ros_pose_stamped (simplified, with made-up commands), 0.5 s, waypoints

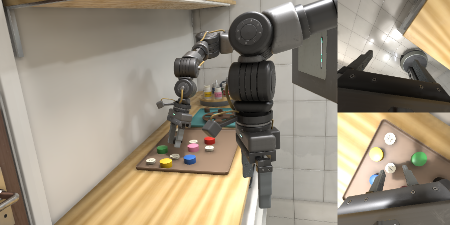R 632 -43 66, 31 14 -94, 41 -91 0, 49. L 480 541 181, 0 0 -100, 0 -100 0, 110. Base. Camera 629 1113 504, 1 -96 -27, -99 2 -10
right_pose: {position: {x: 0.6323, y: -0.0429, z: 0.0662}, orientation: {x: -0.963, y: -0.209, z: -0.167, w: 0.037}}
right_gripper: {position: 0.0487}
left_pose: {position: {x: 0.4797, y: 0.5408, z: 0.1808}, orientation: {x: 1.000, y: 0.000, z: 0.000, w: 0.000}}
left_gripper: {position: 0.1100}
base: {forward: 0.0000, left: 0.0000, turn_left: 0.000}

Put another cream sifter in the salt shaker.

right_pose: {position: {x: 0.6339, y: -0.0272, z: 0.0470}, orientation: {x: -0.961, y: -0.212, z: -0.171, w: 0.037}}
left_pose: {position: {x: 0.4796, y: 0.5400, z: 0.1814}, orientation: {x: 1.000, y: 0.000, z: 0.000, w: 0.000}}
